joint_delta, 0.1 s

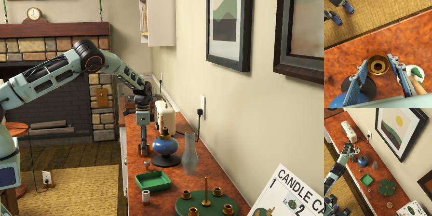R joints 3 61 36 72 -37 59 60, 616 173 28, -1 0 -100, 38 92 -1, 58. Torso joints 376. Camera 145 -1065 542, 40 88 -24, 91 -42 -3

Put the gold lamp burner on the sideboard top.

R498505497499499495501488
